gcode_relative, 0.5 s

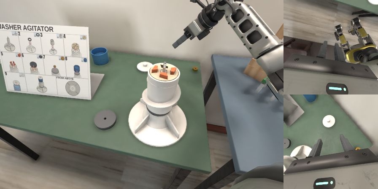R 587 -392 198, 52 31 -79, 50 -86 -1, 58. L 260 200 339, 0 0 -100, -57 -82 0, 23. Base. Head -22 46. Camera 115 -30 468, 65 -26 -72, -37 -93 0

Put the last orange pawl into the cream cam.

T1 G91 G1 X40.9 Y-33.9 Z-105.1 A-2.6 B4.0 C-4.0 S37.0
